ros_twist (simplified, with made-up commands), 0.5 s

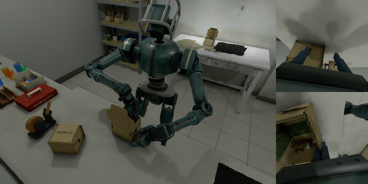R 427 30 73, 0 37 -93, -100 6 2, 2. L 537 82 47, -6 -67 -74, 100 -7 -2, 82. Base. Camera 1003 312 782, -71 -34 -62, -43 90 0

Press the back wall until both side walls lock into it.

right_twist: {linear: {x: 0.000, y: 0.000, z: 0.000}, angular: {x: 0.00, y: 0.00, z: 0.00}}
right_gripper: {position: 0.000}
left_twist: {linear: {x: 0.037, y: -0.038, z: 0.067}, angular: {x: -0.05, y: 0.00, z: 0.00}}
left_gripper: {position: 0.082}
cmd_vel: {linear: {x: 0.000, y: 0.000}, angular: {z: 0.000}}
